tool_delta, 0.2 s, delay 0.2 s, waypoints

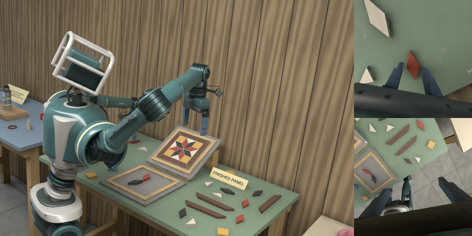R 105 522 1455, 0 100 0, 51 0 -86, 110. L -179 892 2225, 0 100 0, -5 0 100, 42. Base. Camera 923, 2 32 95, 100 -8 0

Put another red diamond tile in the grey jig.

R500500500 L500500509500500500485 B500500500
